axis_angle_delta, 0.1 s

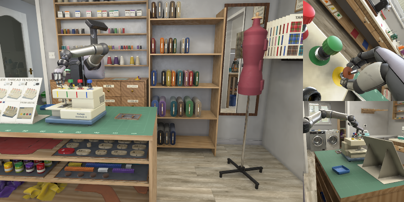R 74 -685 236, 0 0 -100, -8 -100 0, 23, tips 13 22 104, 20 56 105, 5 57 105, -9 35 52. Base. Camera 722 -1871 388, -7 98 -21, 100 8 0

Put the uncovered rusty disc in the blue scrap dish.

position: -0.1 0.0 1.4; gripper: 0.8; thumb: 0.0 0.5 -0.1; index: 0.0 -0.2 -0.1; middle: -0.1 -0.2 -0.1; ring: 0.0 0.0 -0.1
base: 0.0 0.0 0.0
